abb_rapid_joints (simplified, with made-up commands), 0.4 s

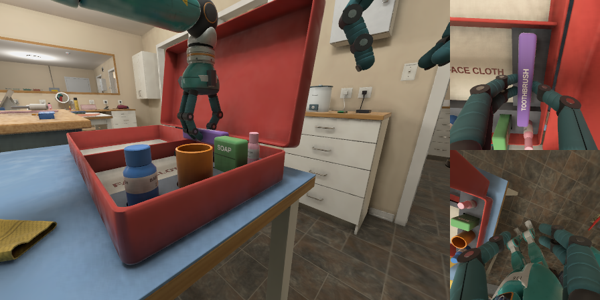R joints 125 91 -69 127 -63 98 6, 381 -241 198, 0 0 -100, -49 -87 0, 46, tips 0 -32 145, 12 31 146, -12 31 146. L joints 121 25 -77 53 -85 92 -1, 610 -20 76, -1 1 -100, 58 -82 -1, 17, tips 0 17 145, 12 -17 147, -12 -17 146. Torso joints 374. Base. Head -8 15. Camera 187 -13 146, 96 -14 -26, -14 -99 0
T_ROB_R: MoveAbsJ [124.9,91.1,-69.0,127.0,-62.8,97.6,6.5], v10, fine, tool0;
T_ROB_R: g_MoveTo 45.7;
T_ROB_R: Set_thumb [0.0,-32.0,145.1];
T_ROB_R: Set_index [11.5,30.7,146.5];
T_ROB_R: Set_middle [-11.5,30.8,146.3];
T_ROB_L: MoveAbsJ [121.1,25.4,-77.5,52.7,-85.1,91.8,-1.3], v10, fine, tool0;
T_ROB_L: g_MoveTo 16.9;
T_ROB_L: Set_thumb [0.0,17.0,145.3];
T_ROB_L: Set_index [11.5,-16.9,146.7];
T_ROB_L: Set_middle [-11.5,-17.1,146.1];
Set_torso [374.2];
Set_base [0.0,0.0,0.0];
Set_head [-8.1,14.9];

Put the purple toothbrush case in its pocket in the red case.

T_ROB_R: g_MoveTo 45.8;
T_ROB_R: Set_thumb [0.0,-32.2,145.0];
T_ROB_R: Set_index [11.5,30.3,146.4];
T_ROB_R: Set_middle [-11.5,30.5,146.3];
T_ROB_L: MoveAbsJ [119.6,25.2,-78.0,53.3,-85.9,90.2,-1.1], v50, fine, tool0;
T_ROB_L: g_MoveTo 1.9;
T_ROB_L: Set_thumb [0.0,4.1,140.3];
T_ROB_L: Set_index [11.5,-5.1,142.8];
T_ROB_L: Set_middle [-11.5,-8.4,142.9];
Set_base [-0.1,0.1,0.0];
